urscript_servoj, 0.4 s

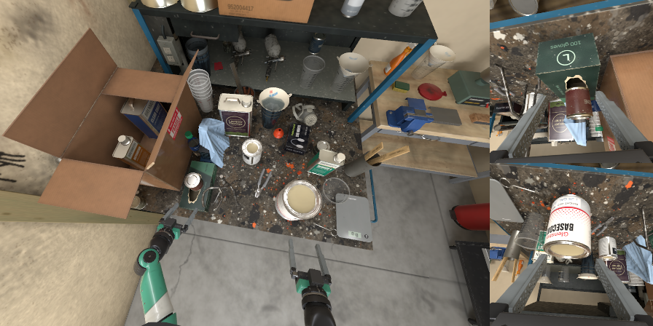R joints -1 -46 141 -1 -45 1, 229 -200 274, 76 0 -65, 0 100 0, 80. L joints 42 -23 102 44 -51 -66, 283 280 147, 75 -5 -67, 7 100 0, 80. Torso joints 583. Base. Head 10 69. Camera 255 10 893, 36 6 -93, 17 -98 0
servoj([-0.0114, -0.7989, 2.4607, -0.0160, -0.7923, 0.0174]) # right
rq_move(0) # right
servoj([0.7383, -0.3991, 1.7779, 0.7708, -0.8828, -1.1569]) # left
rq_move(0) # left
set_torso([0.583])
set_base([0.000, 0.000, 0.0000])
set_head([0.1743, 1.1999])

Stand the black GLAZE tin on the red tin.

servoj([-0.0152, -0.7994, 2.4612, -0.0190, -0.7922, 0.0221]) # right
servoj([0.5547, -0.7034, 2.1330, 0.7017, -0.7829, -0.9684]) # left
set_base([0.000, 0.000, -0.0003])
